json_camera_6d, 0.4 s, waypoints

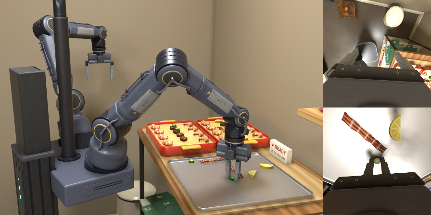R 252 243 1325, 0 97 26, 86 13 -50, 20. L -318 -159 1931, 0 97 26, 95 -8 30, 110. Base. Camera 601, 0 -97 -25
{"right": {"position": [0.252, 0.243, 1.325], "rotation": [0.512, -0.220, 0.830, 0.859, 0.131, -0.495], "gripper": 0.020}, "left": {"position": [-0.318, -0.159, 1.931], "rotation": [-0.315, -0.244, 0.917, 0.949, -0.078, 0.305], "gripper": 0.110}, "base": [0.000, 0.000, 0.000]}

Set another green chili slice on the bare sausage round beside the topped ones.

{"right": {"position": [0.248, 0.213, 1.327], "rotation": [0.512, -0.220, 0.830, 0.859, 0.131, -0.495], "gripper": 0.018}, "left": {"position": [-0.318, -0.159, 1.931], "rotation": [-0.315, -0.244, 0.917, 0.949, -0.078, 0.305], "gripper": 0.110}, "base": [0.000, 0.000, 0.000]}
